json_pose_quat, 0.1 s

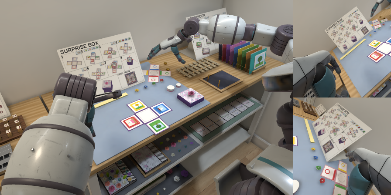R 925 -220 937, 4 3 -100, 76 65 5, 119, tips 22 -44 131, 34 161 136, 6 160 147. L 603 401 1029, 0 0 -100, -99 17 0, 35, tips 23 -20 140, 23 -96 142, 9 -54 93. Base. Camera 67 549 1548, 64 -47 -61, -59 -81 0
{"right": {"position": [0.925, -0.220, 0.937], "rotation": [0.013, 0.418, 0.908, 0.022], "gripper": 0.119, "thumb": [0.022, -0.044, 0.131], "index": [0.034, 0.161, 0.136], "middle": [0.006, 0.160, 0.147]}, "left": {"position": [0.603, 0.401, 1.029], "rotation": [0.001, -0.645, 0.764, 0.002], "gripper": 0.035, "thumb": [0.023, -0.020, 0.140], "index": [0.023, -0.096, 0.142], "middle": [0.009, -0.054, 0.093]}, "base": [0.000, 0.000, 0.000]}

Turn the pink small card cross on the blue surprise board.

{"right": {"position": [0.975, -0.208, 0.909], "rotation": [0.020, 0.410, 0.911, 0.028], "thumb": [0.021, -0.045, 0.131]}, "left": {"rotation": [0.000, -0.645, 0.765, 0.001]}}
